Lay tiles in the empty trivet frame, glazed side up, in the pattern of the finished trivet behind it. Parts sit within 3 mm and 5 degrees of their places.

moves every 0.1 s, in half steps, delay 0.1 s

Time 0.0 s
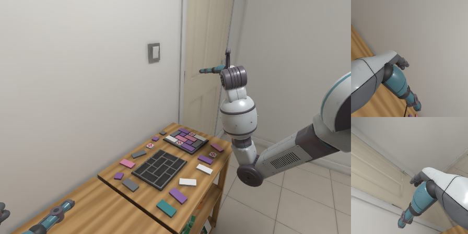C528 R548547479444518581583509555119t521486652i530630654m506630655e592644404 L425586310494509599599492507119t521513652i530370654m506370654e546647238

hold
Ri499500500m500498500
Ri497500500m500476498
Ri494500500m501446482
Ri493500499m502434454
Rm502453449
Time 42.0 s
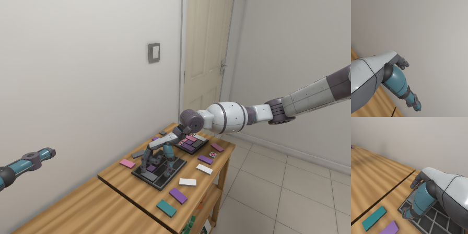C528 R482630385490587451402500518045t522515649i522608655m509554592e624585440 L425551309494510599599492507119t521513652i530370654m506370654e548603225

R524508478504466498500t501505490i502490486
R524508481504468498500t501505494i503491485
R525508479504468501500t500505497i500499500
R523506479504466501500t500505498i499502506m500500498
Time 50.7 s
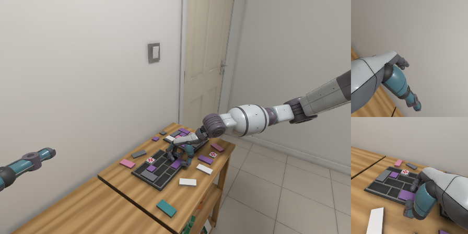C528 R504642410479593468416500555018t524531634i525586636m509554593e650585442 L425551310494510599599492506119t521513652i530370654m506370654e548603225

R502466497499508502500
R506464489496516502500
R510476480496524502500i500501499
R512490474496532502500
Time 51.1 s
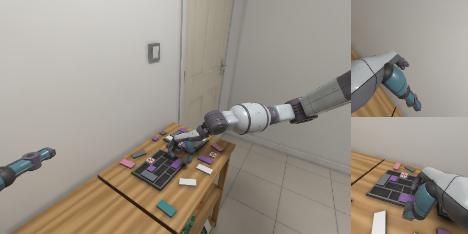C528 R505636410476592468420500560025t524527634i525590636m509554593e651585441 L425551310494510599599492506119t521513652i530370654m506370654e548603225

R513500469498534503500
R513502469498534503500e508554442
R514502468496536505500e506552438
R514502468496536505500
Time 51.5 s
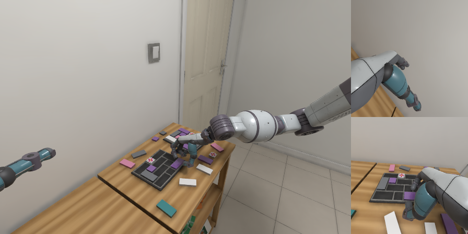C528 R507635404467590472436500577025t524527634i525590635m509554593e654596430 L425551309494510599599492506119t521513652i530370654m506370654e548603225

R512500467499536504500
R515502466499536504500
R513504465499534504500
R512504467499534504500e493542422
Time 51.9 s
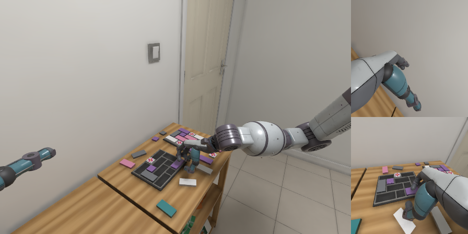C528 R510634396456588482462500592025t524527634i525590635m509554593e654610410 L425551309494510599599492506119t521513652i530370654m506370654e548603225

R512502467499536504500e490538423
R513504465499536504500
R513508465499536504500
R512512467501534506500
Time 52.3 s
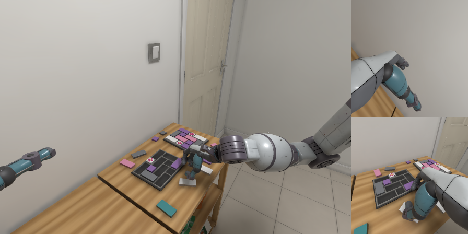C528 R512634390449586491483500599025t524527634i525590635m509554593e653615398 L425551310494510599599492506119t521513652i530370654m506370654e548603225

R509518472502530504500
R507522478502526504500e490516446
R504516488502516501500
hold
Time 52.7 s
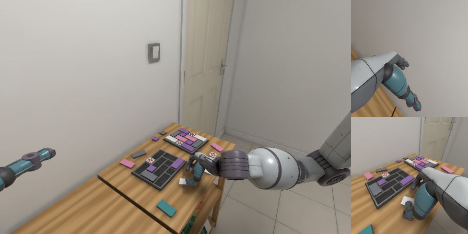C528 R514638385445584503506500600025t524527634i525590635m509554593e651620382 L425551309494510599599492506119t521513652i530370654m506370654e548603225

hold
hold
hold
R498518499t500502499i500499500
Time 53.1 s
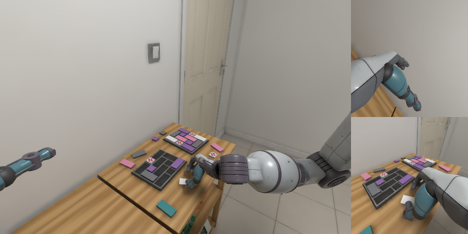C528 R514638384446584505508499600025t524527634i525590635m509554593e650621381 L425551310494510599599492506119t521513652i530370654m506370654e548603225

R500532497t500505499i500495500
R501532498t500505500
R500520500i500495500
R500510500i500495500
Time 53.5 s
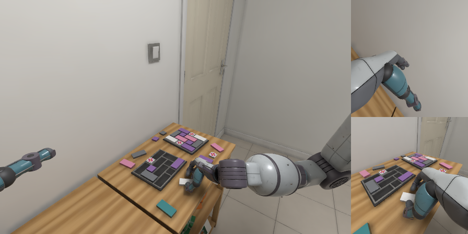C528 R514644384446584505508499600019t524531633i525586635m509554593e651621380 L425551310494510599599492506119t521513652i530370654m506370654e548603225

Rt500501500i500495500
Rt500502500i500495500
Rt500503500i500495500
Rt500504500i500495500
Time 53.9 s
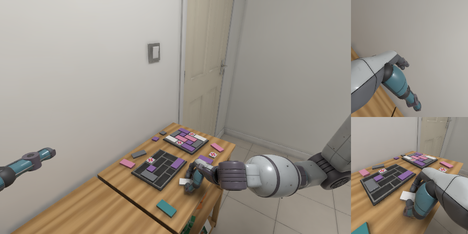C528 R514645384446584505508499600014t524533634i526580635m509554593e651621380 L425551309494510599599492506119t521513652i530370654m506370654e548603225

Rt500500499i500499499
Rt500502498i500497498m500500498
R500492500t501505497i501495497m500499496
R500480500500498500500e497498510
R494466501500490500500t500505498i501493498m500500496e497494525
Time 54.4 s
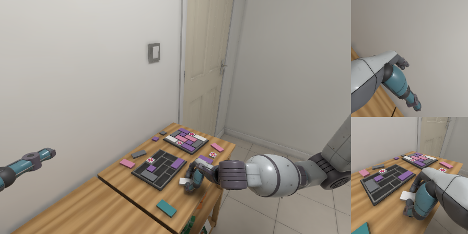C528 R514643384446584505508499600013t525533633i526580635m509554590e651621380 L425551310494510599599492506119t521513652i530370654m506370654e548603225

R488460503500482500500m500500496e496490536
R478464503499472502500m500500496e496486552
R469474505499464502500m500500496e497482565
R464480506500460500500e495476571
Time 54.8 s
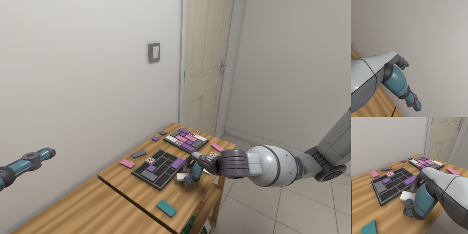C528 R510636384446584496492499600013t524534634i526580636m509554585e650619388 L425551309494510599599492506119t521513652i530370654m506370654e548603225

R464482506500460500500m500500496e491472573
R464488506499460502500e490470574
R463496503497460500500m500501497e488468573
R462494504499460502500e484464573
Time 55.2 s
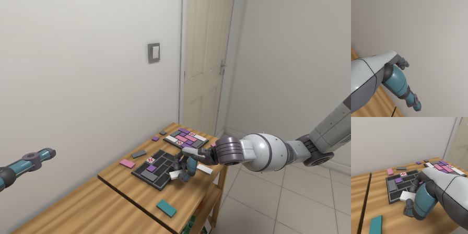C528 R503634385450584481463499593013t524534634i526580636m509554581e649614403 L425551310494510599599492506119t521513652i530370654m506370654e548603225

R461496506499460502500e482460571
R462502504497460500500i501493497m500501499e479460569
R462502504499460502500e473456567
R462506504499460502500
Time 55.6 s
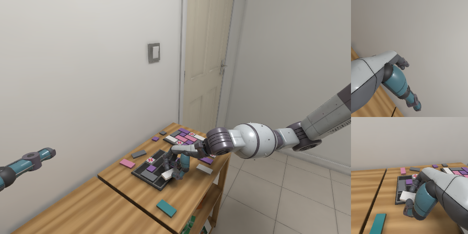C528 R494634385459584466435499576014t524534634i526580636m509556579e643604421 L425551310494510599599492507119t521513652i530370654m506370654e548603225

R462510504499460502500
R468516503498466499500
R478518503498472499500
R489512502499482502500
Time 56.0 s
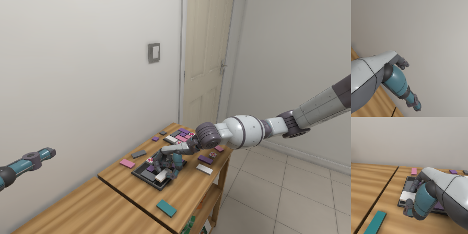C528 R488636385468585457420500560014t524534634i526580636m509556579e637597429 L425551310494510599599492507119t521513652i530370654m506370654e548603225

R498504503499494502500
hold
hold
hold
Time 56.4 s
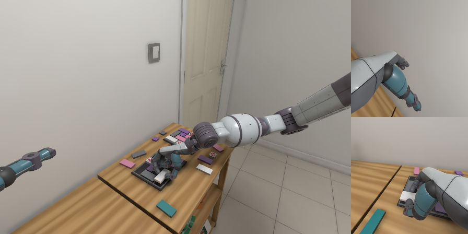C528 R487637386470584455417500556014t524534634i526580636m509556579e636594432 L425551309494510599599492506119t521513652i530370654m506370654e548603225

hold
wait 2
R498510499
R497518498
R498520499
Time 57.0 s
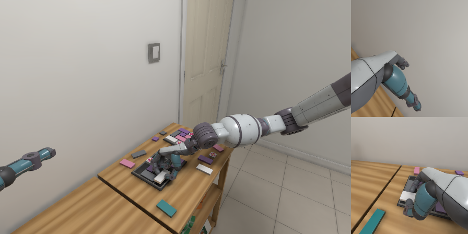C528 R487639385470584455417500555014t524534634i526580636m509556579e636595432 L425551309494510599599492506119t521513652i530370654m506370654e548603225

R500514500
R500510500
R500506500
hold
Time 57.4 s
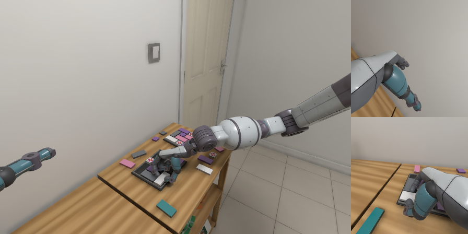C528 R487642385470584455417500555014t524534634i526580636m509556579e636596431 L425551310494510599599492506119t521513652i530370654m506370654e548603225

hold
hold
Rt500502499i501496498
Rt500500499i500500501
Rt500499500i500501500
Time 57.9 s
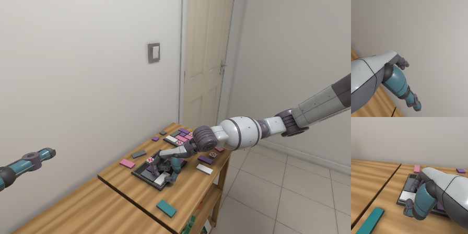C528 R487642385470584455417500556014t524533634i526580636m509556579e636596431 L425551309494510599599492506119t521513652i530370654m506370654e548603225

Rt500499500
Rt500498500i499502500
Ri499503500
Rt500497500i499505501
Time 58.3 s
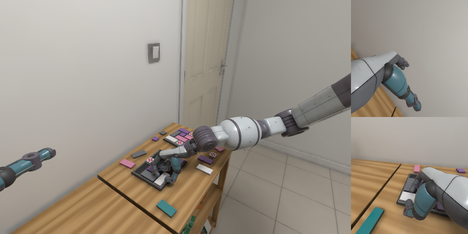C528 R487642385470584455417500556016t524532634i526581635m509556579e636596431 L425551309494510599599492506119t521513652i530370654m506370654e548603225

Rt500499500i499505501
Ri499505501
hold
hold
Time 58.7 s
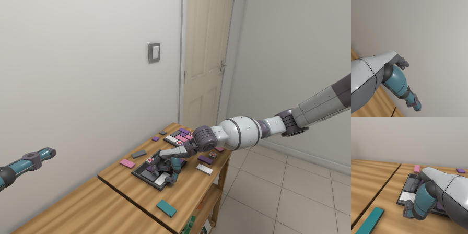C528 R487642385470584455417500556019t524530634i525585635m509556579e636596431 L425551309494510599599492506119t521513652i530370654m506370654e548603225

hold
R498492499t500497500i499507501m500499504
R497480500t500496500i499509500m500500507
R491468513499504502500i499506500m500500507
R480464527499510502500i500500499m500500507e487492508
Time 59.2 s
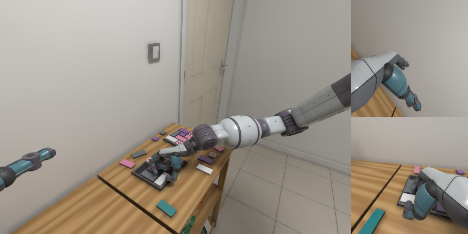C528 R487639386469584455417500556026t524527633i524592636m509555584e636596431 L425551309494510599599492506119t521513652i530370654m506370654e548603225

R463476547497516500500i500497500m500499506
R447492568497518500500m500499505
R440502578499520502500m500500503
R438502581499520502500m500500502
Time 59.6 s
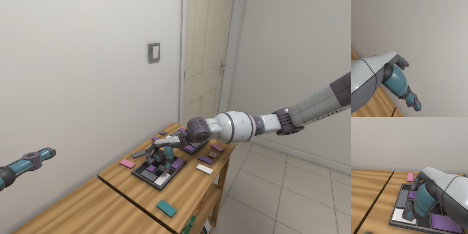C528 R478635398464583457424500565025t524526633i525590636m509554592e631595431 L425551309494510599599492507119t521513652i530370654m506370654e548603225

R435500581499520502500e454500488
R436502584500522503500e451498489
R436506584500522503500
R437512578500522503500
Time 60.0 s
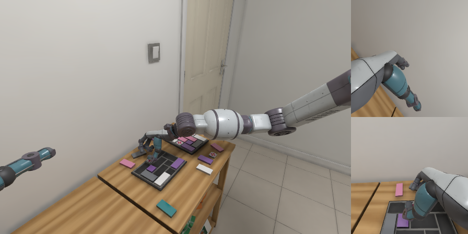C528 R464635416456582463435500576025t524526633i525590636m509554593e622595429 L425551310494510599599492507119t521513652i530370654m506370654e548603225

R448516564500520503500
R464522546500516503500
R482514524
R494506508502504501500
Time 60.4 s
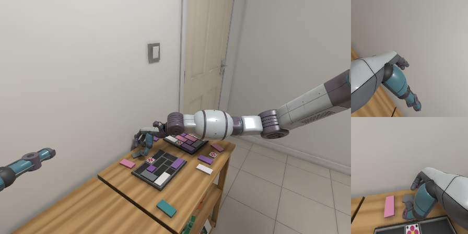C528 R454639429451581467445500583025t524526633i525590636m509554593e612596425 L425551309494510599599492507119t521513652i530370654m506370654e548603225

R500500500
hold
hold
hold
R500516500t500504500i501496500
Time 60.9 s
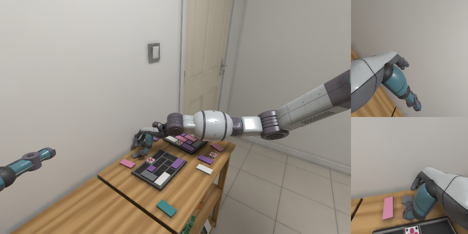C528 R454639429451581468445499584025t524526633i525590636m509554593e612596424 L425551309494510599599492506119t521513652i530370654m506370654e548603225

R500530500t500505500i501494500
R500532500
R500520500t500503500i501494500e498500499
R500510500i501494500
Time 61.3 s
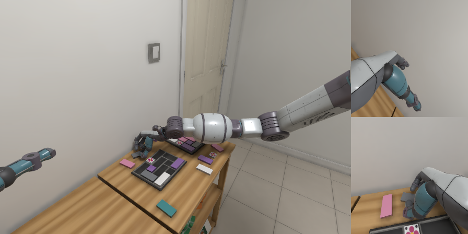C528 R454644429451581468445499584018t524531634i526584636m509554593e611597423 L425551310494510599599492506119t521513652i530370654m506370654e548603225

Rt500502500i501495500
Rt500502500i500495500
Rt500500499i500499500
Rt500501499i500497499m500500499
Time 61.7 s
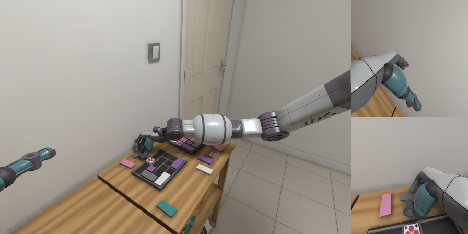C528 R454644429450581468445499584014t524532634i526579636m509554593e611597423 L425551309494510599599492506119t521513652i530370654m506370654e548603225

Rt500503498i500496497m500500496
R500498500t500505498i501495497
R500490500t500504498m500500496
R502480501500502500500t500501499i501496498m500500496
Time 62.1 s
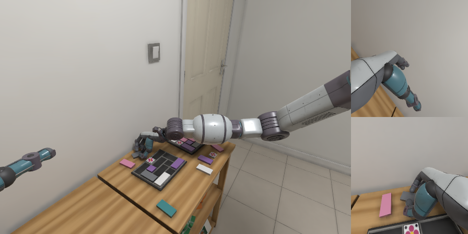C528 R454644429451581468445499584013t524533634i526580636m509554589e611597423 L425551309494510599599492506119t521513652i530370654m506370654e548603225

R507466500500510500500t500500499m500500496
R516460495500518500500m500500496
R529466491500526500500t500501499i500497499
R539476491500534500500t500502499i500496499m500501498e522530467
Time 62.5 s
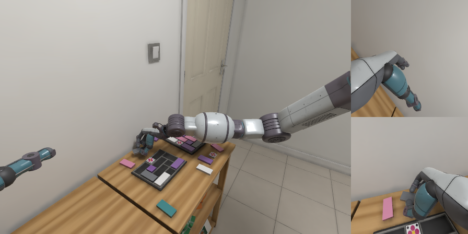C528 R456637429448581473453499588014t524532633i526579635m509554584e613598422 L425551310494510599599492506119t521513652i530370654m506370654e548603225

R544482490500538500500t500503499m500501498
R547484490501538498500i501495498m500501497
R549490491501538498500t500504498m500500497
R548498488500538500500i501494497m500500497
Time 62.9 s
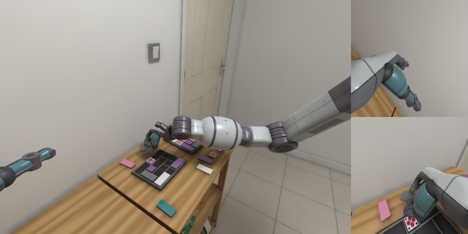C528 R467633427442581490482499598014t525533634i526580636m509556581e618607411 L425551310494510599599492506119t521513652i530370654m506370654e548603225

R548502488500540500500e508528449
R548500488501540498500
R547500490501538498500
R546502489501538498500
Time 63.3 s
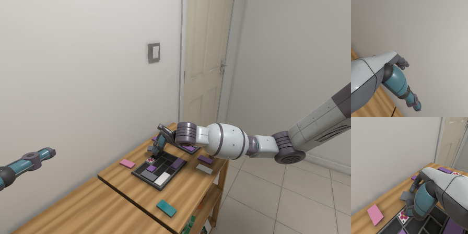C528 R477633426441580506510500599014t525533634i526580636m509555579e620612400 L425551309494510599599492506119t521513652i530370654m506370654e548603225

R548502488501538498500e494518451
R548502488501540498500e492516454
R546506489501540498500e491514451
R544510488501538498500e490514450
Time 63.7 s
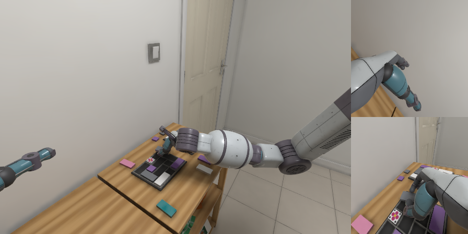C528 R486633424444580521534499594014t525533634i526580636m509555579e620615392 L425551310494510599599492506119t521513652i530370654m506370654e548603225

R537516490501534498500e488510456
R528524493500528497500e487508463
R514516495501518498500e489502477
Rt499503498
